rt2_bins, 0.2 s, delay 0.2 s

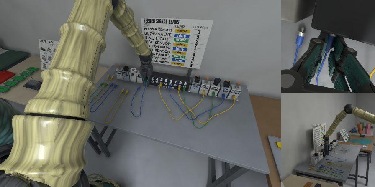R 837 -125 63, -1 0 -100, 2 -100 0, 13. Base. Camera 114 -407 722, 64 30 -70, 37 -93 -7

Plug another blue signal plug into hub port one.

0 128 128 128 128 128 128 255 128 128 128
